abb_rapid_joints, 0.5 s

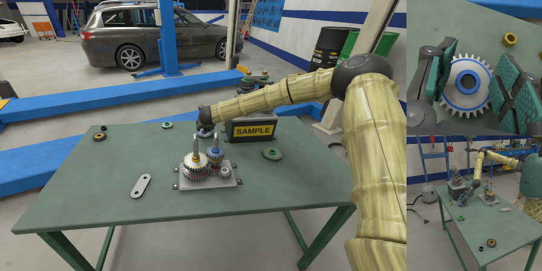R joints 116 32 46 97 -127 -46 -86, 956 -189 56, 74 -7 -67, -10 -99 0, 51. Torso joints 499. Base. Head -11 35. Camera 137 -18 585, 80 -16 -58, -20 -98 0
MoveAbsJ [115.9,31.8,45.6,96.6,-127.3,-45.9,-86.0], vmax, fine, tool0;
g_MoveTo 51.1;
Set_torso [499.4];
Set_base [0.0,0.0,0.0];
Set_head [-11.3,35.2];

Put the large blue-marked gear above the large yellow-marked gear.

MoveAbsJ [115.3,31.7,45.4,96.6,-128.4,-45.7,-85.0], vmax, fine, tool0;
Set_base [0.0,0.1,0.0];
